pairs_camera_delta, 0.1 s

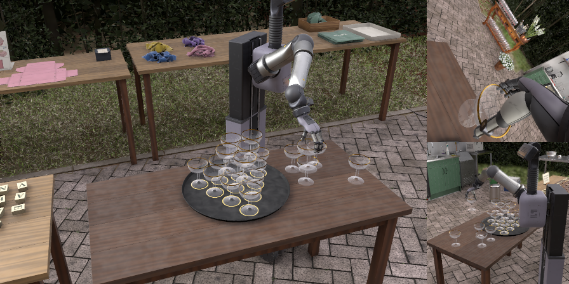R 369 9 1561, 3 88 47, 53 39 -75, 80, tips 12 -10 103, 18 81 105, 3 84 105, -11 83 102. Base. Camera 1055, -3 -88 -48

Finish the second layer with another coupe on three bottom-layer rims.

position x=-66 y=-36 z=+10 rotation rx=+0.5 ry=+4.6 rz=+3.0 grip=-15 thumb thumb_x=+0 thumb_y=+34 thumb_z=+3 index index_x=-1 index_y=-17 index_z=+1 middle middle_x=+0 middle_y=-12 middle_z=+0 ring ring_x=+1 ring_y=-4 ring_z=+0 | base forward=+0 left=+0 turn_left=+0.0
